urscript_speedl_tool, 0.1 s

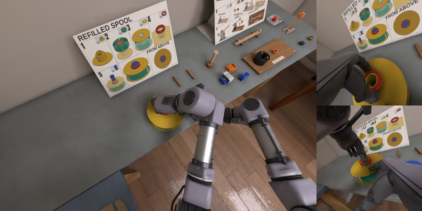R 132 590 168, -70 54 -47, -55 2 84, 72, tips 15 -12 123, 26 107 124, 5 43 74, -11 40 66, -27 38 60. L 27 567 237, 2 100 1, 89 -1 -46, 66, tips 15 -6 124, 24 -87 125, 5 -87 125, -11 -40 66, -27 -38 59. Base. Camera 646, -1 92 40, 100 1 0

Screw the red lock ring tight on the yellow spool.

speedl(in_tool([0.000, 0.000, 0.000, 0.00, 0.00, 0.00]), a=5) # right
rq_move(63) # right
set_thumb([0.000, 0.000, 0.000]) # right
set_index([0.000, 0.000, 0.000]) # right
set_middle([0.000, 0.000, 0.000]) # right
set_ring([0.000, 0.000, 0.000]) # right
set_little([0.000, 0.000, 0.000]) # right
speedl(in_tool([-0.005, -0.004, -0.005, 0.02, 0.00, -2.14]), a=5) # left
rq_move(80) # left
set_thumb([0.000, -0.012, 0.000]) # left
set_index([0.000, 0.000, 0.000]) # left
set_middle([0.000, 0.000, 0.000]) # left
set_ring([0.000, 0.000, 0.000]) # left
set_little([0.000, 0.000, 0.000]) # left
set_base([0.000, 0.000, 0.00])
